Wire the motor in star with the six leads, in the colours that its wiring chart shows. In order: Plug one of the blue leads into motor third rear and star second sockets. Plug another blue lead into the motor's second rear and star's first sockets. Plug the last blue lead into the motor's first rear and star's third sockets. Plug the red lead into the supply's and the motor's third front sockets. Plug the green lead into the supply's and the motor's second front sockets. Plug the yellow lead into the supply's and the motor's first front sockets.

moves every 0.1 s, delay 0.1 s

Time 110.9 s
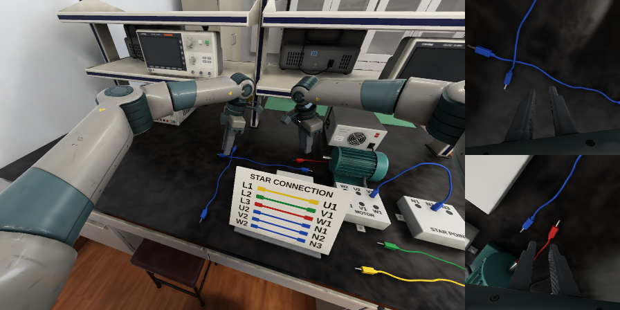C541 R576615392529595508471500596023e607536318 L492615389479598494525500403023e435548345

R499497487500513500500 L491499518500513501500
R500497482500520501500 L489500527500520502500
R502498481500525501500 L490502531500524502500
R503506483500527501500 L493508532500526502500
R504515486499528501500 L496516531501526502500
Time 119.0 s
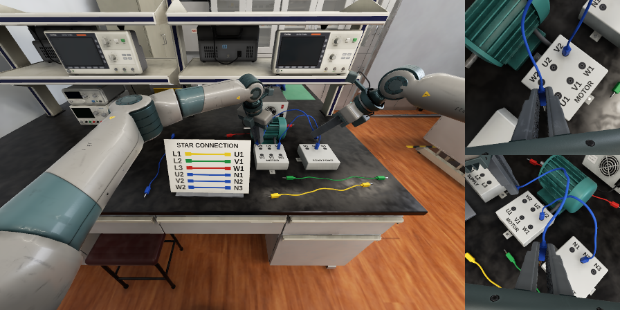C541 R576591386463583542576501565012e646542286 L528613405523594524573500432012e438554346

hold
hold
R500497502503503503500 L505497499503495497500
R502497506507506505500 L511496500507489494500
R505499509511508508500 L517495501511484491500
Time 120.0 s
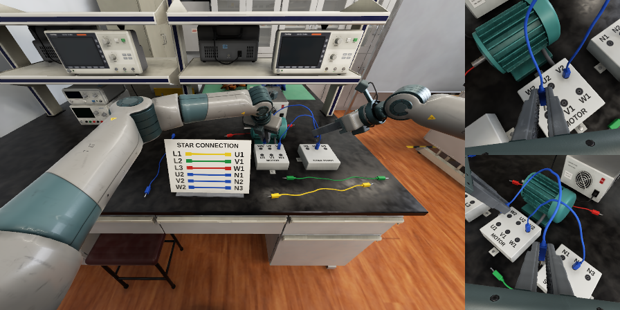C541 R579593391461570559584501555012e652549278 L536612405525585546588500452012e439555346

R513522519516510508500 L513500502522480492500
R512523519515510507500 L511501502523481493500
R509523519514509507500 L509500503524481494500
R507523519514509506500 L506501503524482496500
R505522519514508505500 L503499504524483497500e542510494
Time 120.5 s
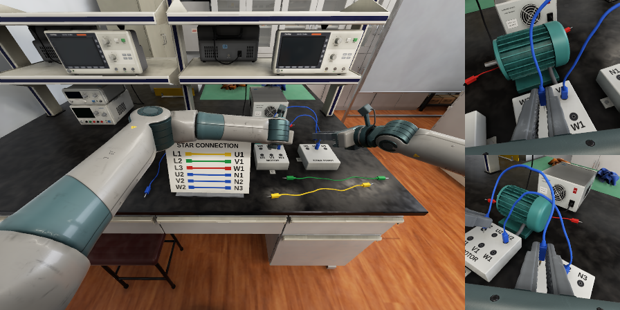C541 R585603400464549579591501541012e654562274 L542613407515561578598500482012e448562346

R504521519513508504500 L501499504524484498500e547500492
R502518518512507504500 L499497504523486499500e546492492
R500514515510506503500 L498497504520488500500e542495491
R499509510507505502500 L497497502513492500500e531497493
R499502505504503501500e491524501
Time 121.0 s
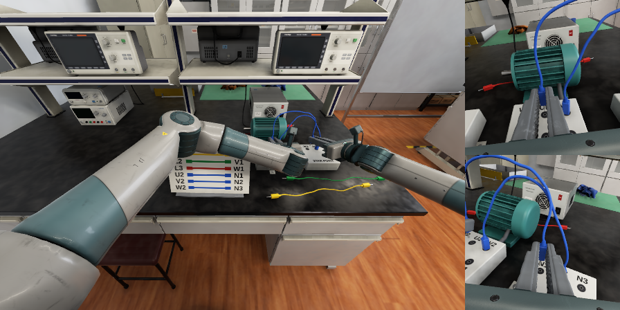C541 R587612407470533589595501532012e650583274 L543614409498534594600499502012e465563343

hold
hold
L499500499
R500499500
hold
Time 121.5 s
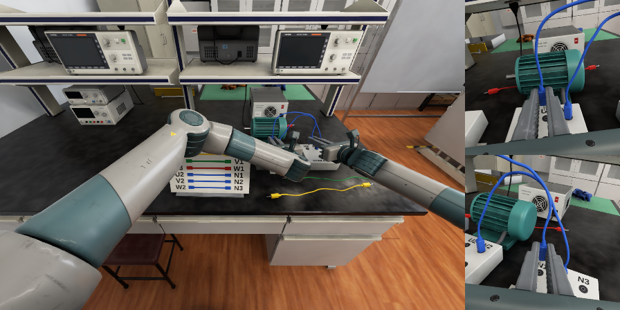C541 R587613409472529592596501529012e648589274 L543613409493526596600499508012e469562342

hold
R499504499 L499505500e507500498
R499511500e495515500 L498512500e509499496
R500513500e493520499 L498514500e511498497
R500514499e494521499 L498513500e510498497
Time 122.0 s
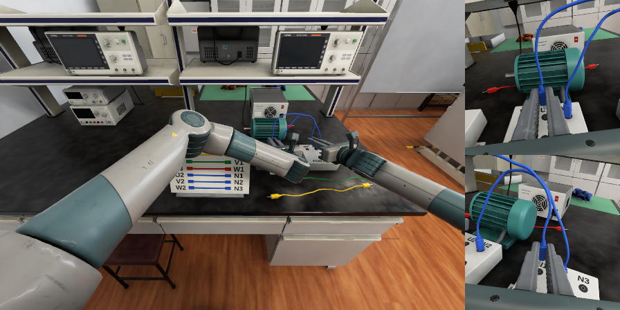C541 R587615410472529592596501529012e648591274 L543615410493526596600499508012e470562342

R499510499e494516499 L498510500e509498497
R498511499e494515499 L498511499e509500497
R498509499 L499508498
L499506499
hold
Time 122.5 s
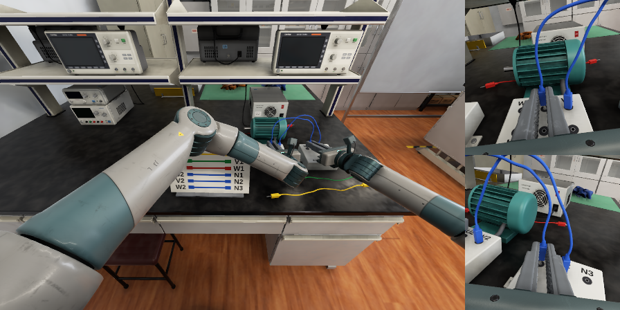C541 R587619410472528592596501529012e646597273 L543619410493526596600499508012e473560341

hold
hold
hold
R499508499e496508500 L499508499
R499515499e493515498 L499515499
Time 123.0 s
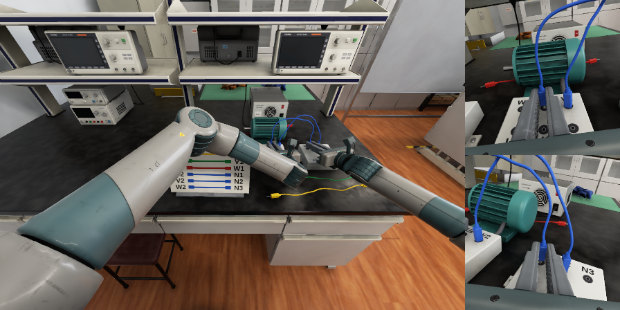C541 R587620410472528592596501529012e645598273 L543620410493526596600499508012e474560341

R499519499e491519498 L499519499
R499520499e492517498 L499519499
R499520500 L499519500
L499516500497500501500
hold
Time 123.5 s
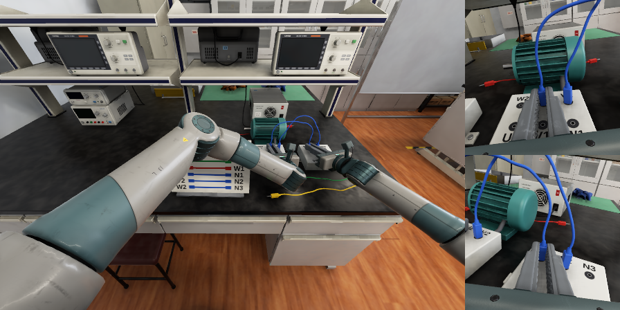C540 R587623411472526593596500529012e643604273 L543623411493523597600499508012e475564342

R500515500 L499514500
R500508500e500499501 L499507500
R500501500e501498501 L499500500
R500499500e501498501 L499499499
L499498499
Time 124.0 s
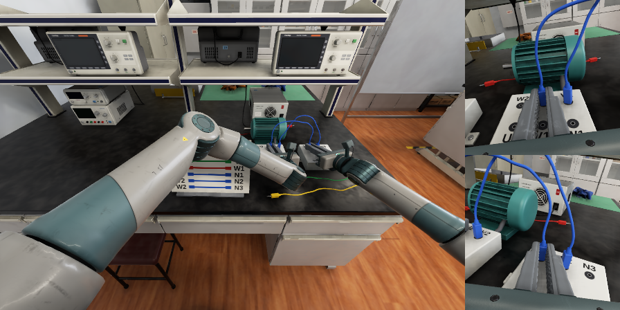C540 R587622411472527592596501529012e643605273 L543623411493524597600500508012e475563341

hold
hold
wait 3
L499497498
hold
hold
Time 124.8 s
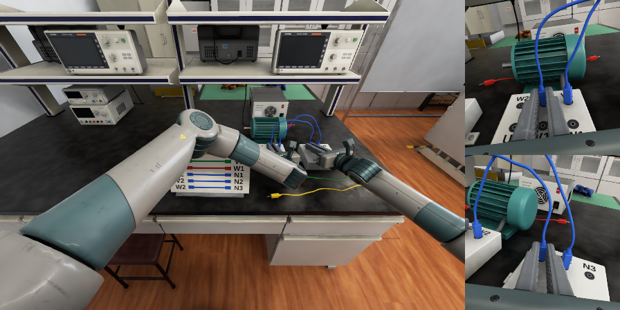C541 R587622409472528592596501529012e643604271 L543622410493526596600500508012e474562340

L499498499
hold
hold
hold
R499499499500500500511 L499498499500500500511
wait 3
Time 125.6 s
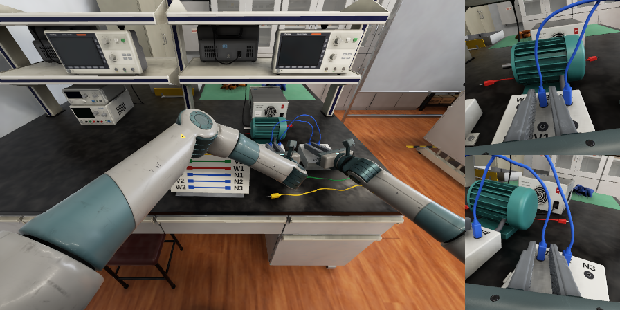C541 R587622410472528592596501529023e643604271 L543622410493526596600500508023e474561340

hold
R499498499 L499499498
R501496494500500499500 L499496493
R503490484498499499500 L500490482499500500500
R504485476496497498500 L501483474496501499500
R503482474491494497500 L503478472492503499500
R501482475487491495500 L504476475488505499500
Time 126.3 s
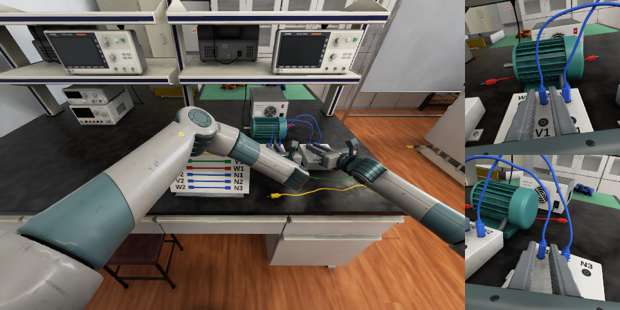C541 R588620406471530591595501530023e646601268 L543620405493528596600500507023e473559340

R499483477485489494500 L505475479486507500500
R497484476483487493500 L506475482484507500500
R495484473482485491500 L508474483482508500500e482467502
R493483470480483489500 L510472484480509500500
R490484467479480487500 L512471485478511500500
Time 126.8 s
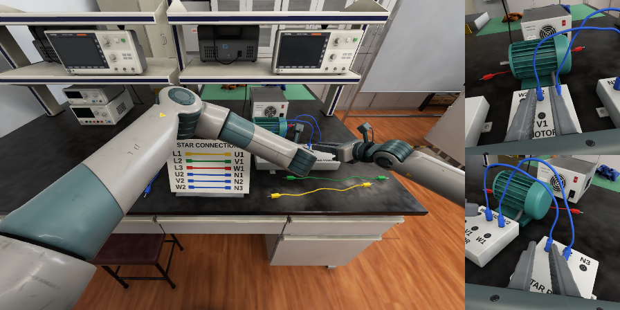C541 R588613396462551577590500544023e654578269 L546610397502547588600500498023e466547343

R487485466478478486500 L513472486476512501500
R486487468479476485500 L513475486476513502500
R488490471480475483500 L512479486476513502500
R491493476482475482500e480476537 L510483483477513503500
R495495481484476483500 L507487482478513503500
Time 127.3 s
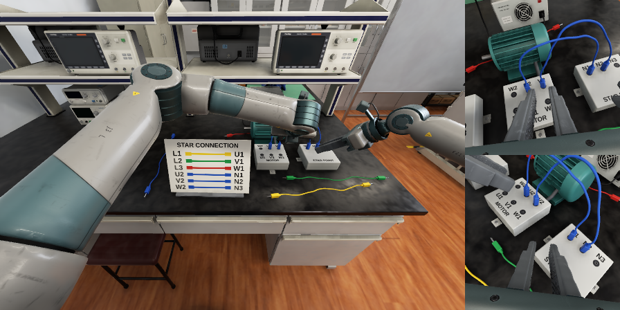C541 R585608383457578545572500569023e652565277 L551599391513573567598499482023e458535342

R499496486487478484500 L503492481481512503500
R501498491491482487500 L501496483485509503500
R501499495495489492500 L500498488
R500499497
L500499497499501500500
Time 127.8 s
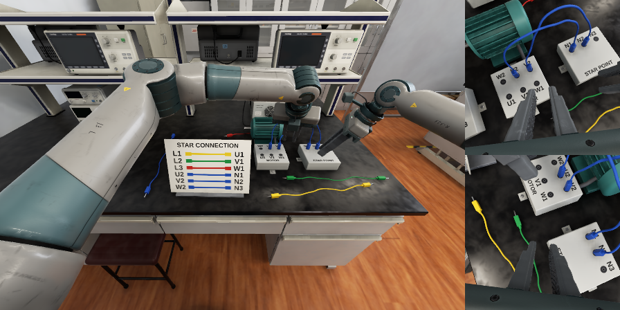C541 R584607378465592519548501587023e644558289 L553596384518588544595497468023e457534342

hold
hold
hold
hold
L498499499
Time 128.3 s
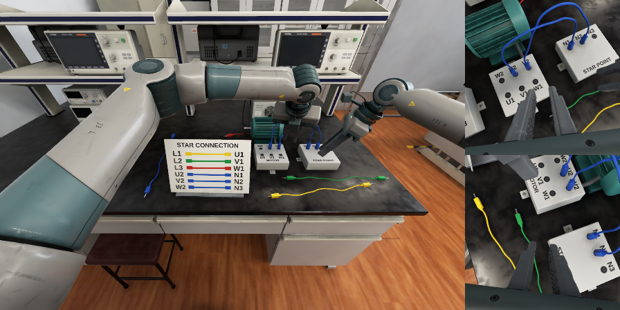C541 R584607378465592518548501588023e644558290 L553596384518589543594497467023e457534342

L498500499
R499499499
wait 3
B501500504
B503500513
L498499500 B506500524
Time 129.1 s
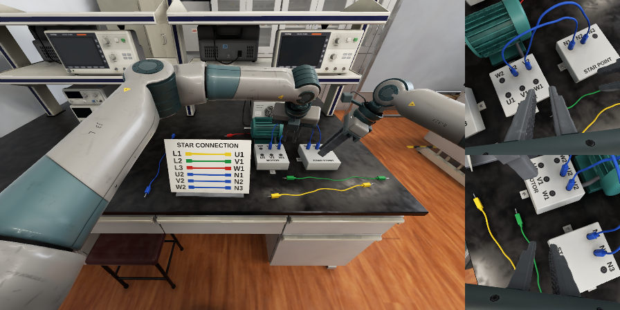C541 R584607378465592518548501588023e644558290 L553596384518589543594497467023e457534342

B510501535
B513501545
B515502553
B516502561
B518502568
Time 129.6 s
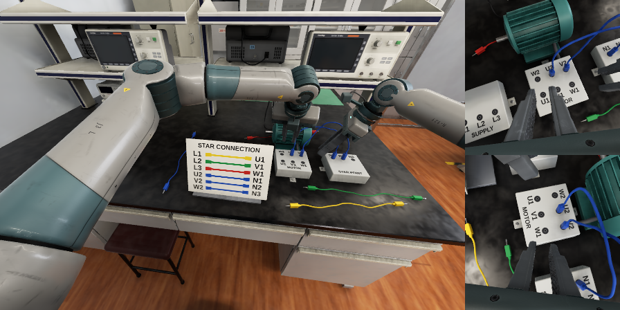C541 R584607378465592518548501588023e642558294 L553597385518589543594497467023e454534342

B519502574
B520503577
B521503579
B521502580
B521502580
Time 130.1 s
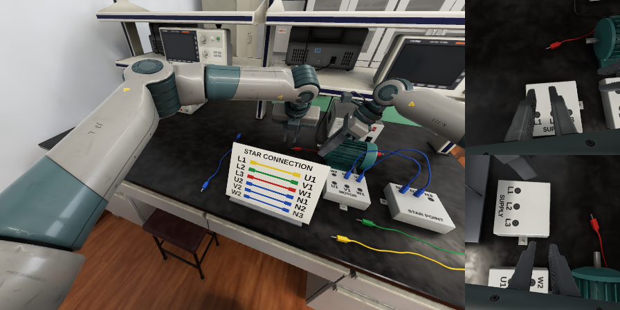C541 R584607378465592518548501588023e644558290 L553596384518589543594497467023e456534342

B520503577
B519503572
B518502567
B516501561
B514501553
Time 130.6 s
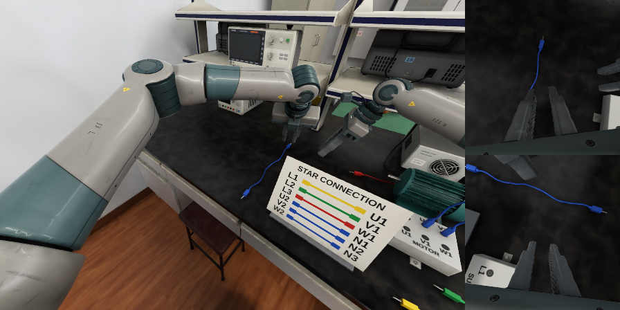C541 R584607377466592518548501588023e644558289 L553596384518589542594496467023e457534342

B511501543
B509501533
B506501522
B503500512
hold
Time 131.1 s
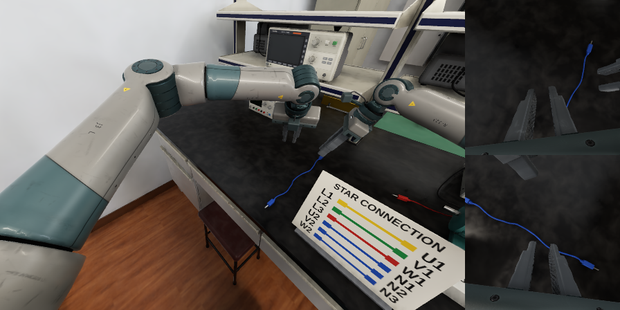C541 R584607377466592518548501588023e644558289 L553596384518589542594496467023e457534342

hold
hold
hold
R499499500500499499500 L498499499499500500500
R502499499498495496500 L498500491496503501500
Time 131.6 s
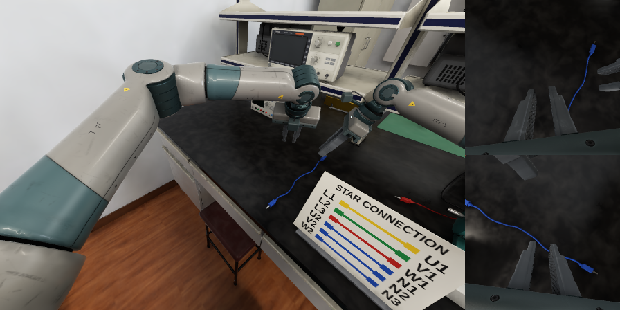C541 R584607378465592518548501588023e644558290 L553596384518589543594497467023e457534342

R505499500496489492500 L497500482492506502500
R509500503495482488500 L493502472488509504500
R513500508495477484500 L488504465484511506500
R518501513495475482500 L485507458483512507500
R521501518496473481500 L483509455482513507500
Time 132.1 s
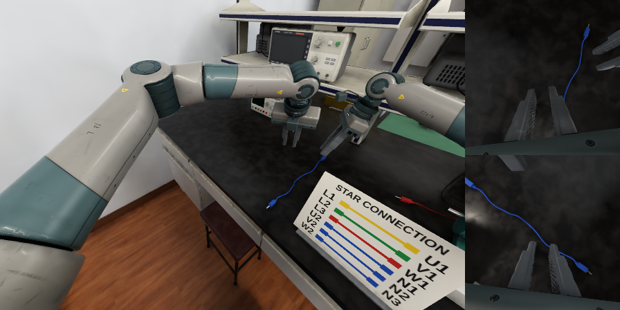C541 R587607379474596508532500595023e638555296 L552597377517594530591496459023e455535343

R523504521498472482500 L481512453483513508500
R523506524500471482500 L480515453484513508500
R523509525501471483500 L480519455485513509500
R522512526503471483500 L481522457485513509500
R520515526504471484500 L482526461486513510500
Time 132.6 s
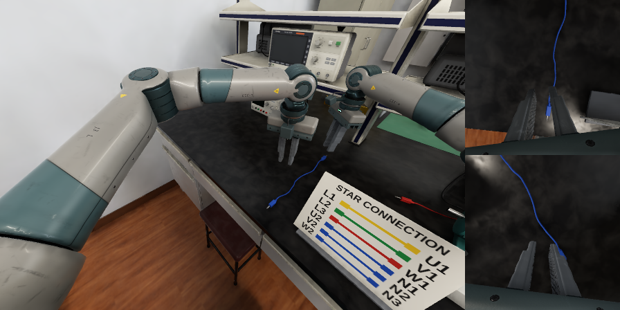C541 R597610388498600499491500600023e626551308 L544603358510599504583495444023e453539344

R518519526505470485500 L484530465487513510500
R515523524506470486500 L486533471488513510500
R512525521507471488500 L488535476489512510500
R508525516507474490500 L491534483491511509500
R504523512506478492500 L493530487493509507500
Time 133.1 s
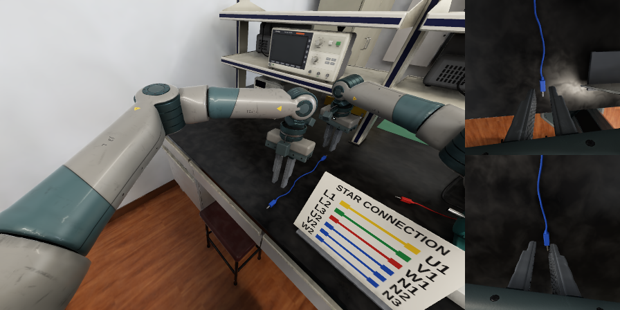C541 R604618399517598510450500587023e621553312 L538616344494599485572494430023e457548344

R501515507504485495500 L495520493496506505500
R499507503
hold
hold
hold
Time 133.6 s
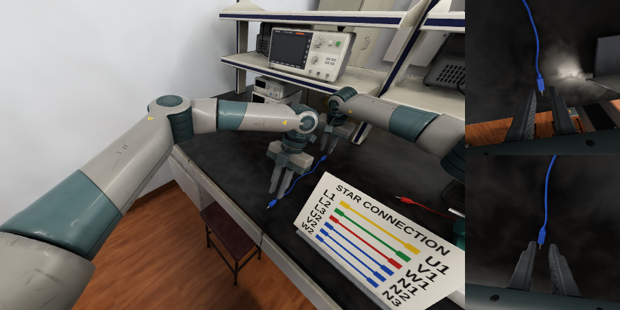C541 R606625402521596519433500574023e623556310 L536624341486597480566494425023e462553344

R500513498501501500500 L498515499500499500500
R500526498 L497529498500498500500
R500533498500501500500 L497535498
R500527499 L498528498
R499518499 L499519498
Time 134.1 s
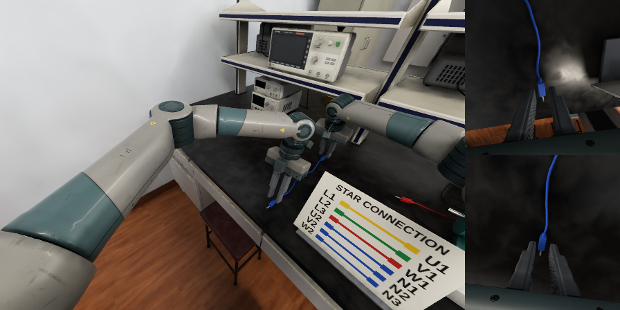C541 R606632402521596519434500575023e623560310 L536632341486597479567494426023e461557344

R499510498 L499511498
R498505498 L499506498
L499502499
R499500499
hold
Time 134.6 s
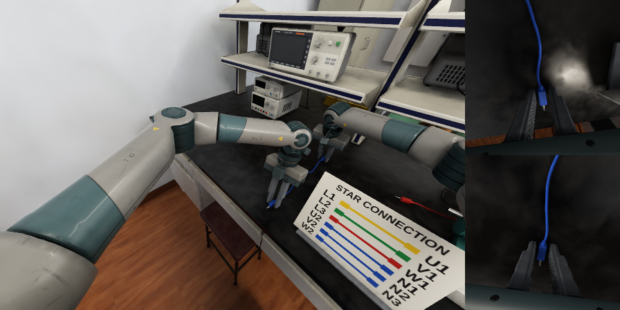C541 R606637402521596519434500575023e623562310 L536637341486597480567494426023e462561344

hold
R499500499500500500477 L499500499500500499477
hold
hold
hold
hold
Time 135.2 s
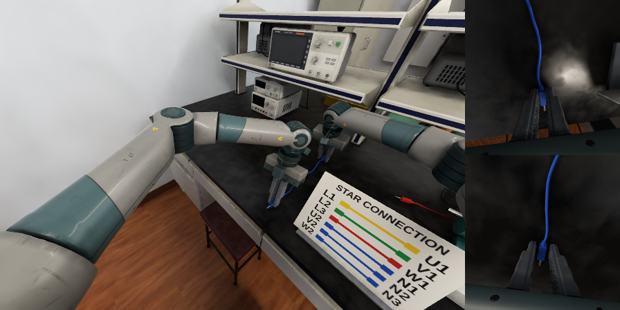C541 R606637402521596519434500575023e623562310 L536637341487597480567494426012e461561344

hold
hold
hold
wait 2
R498492498499504502500 L500490501501497499500
R497482496497509504500 L500479503503493497500
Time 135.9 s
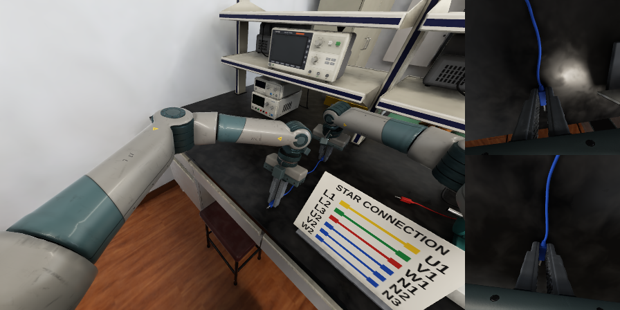C541 R606637402521596519434500575012e623562310 L536637341487597480567494426012e461561344

R496469491495516507500 L501466510507487494500
R494459485493522510500 L501459517509483492500
R493448478492526514500 L501455528512479491500
R491440473491528517500 L502454538514478490500
R490432468492528518500 L501456548515478491500
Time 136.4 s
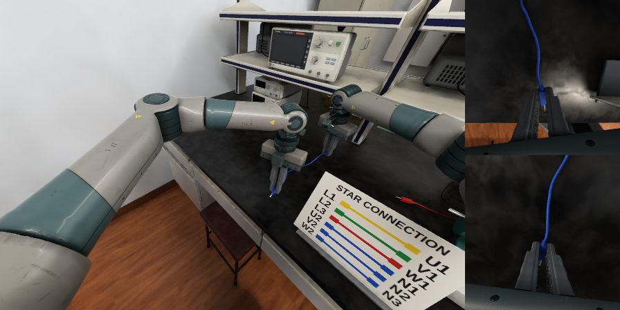C541 R604623397511599506457499590012e622557311 L537623348499599490581495442012e454552345

R488429465493528519500 L501458554517479491500
R488427465495527520500 L499461559518479492500
R488429466497527521500e525479476 L499464561519479493500
R488435470499527522500e527483473 L497469560520480494500
R489443475500526522500 L497473555521481495500
